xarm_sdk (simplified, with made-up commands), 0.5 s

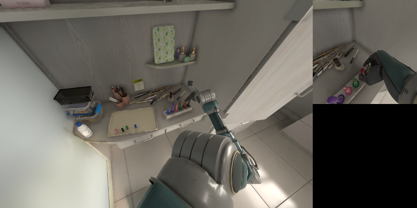R 243 -629 132, 52 -1 -85, -3 -100 -1, 15, tips 16 25 124, 15 67 125, 6 44 68, -10 41 60, -22 40 54. Base. Head -53 47. Camera 98 -69 657, 41 -54 -74, -80 -60 0
arm.set_servo_cartesian([242.6, -628.9, 131.8, -179.4, -31.4, -2.2])
arm.set_gripper_position(133)
arm.move_thumb(15.5, 25.4, 124.2)
arm.move_index(15.4, 67.3, 125.0)
arm.move_middle(6.4, 43.7, 67.7)
arm.move_ring(-10.1, 41.0, 60.4)
arm.move_little(-21.6, 40.0, 54.4)
base.move(0.0, 0.0, 0.0)
head.move(-52.9, 47.2)

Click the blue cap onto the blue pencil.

arm.set_servo_cartesian([246.0, -569.7, 149.6, -179.2, -30.4, -0.8])
arm.set_gripper_position(131)
arm.move_thumb(14.6, 26.0, 124.3)
arm.move_index(15.0, 67.4, 125.0)
arm.move_middle(6.5, 43.2, 74.3)
arm.move_ring(-10.0, 40.6, 63.4)
arm.move_little(-21.6, 38.9, 59.4)
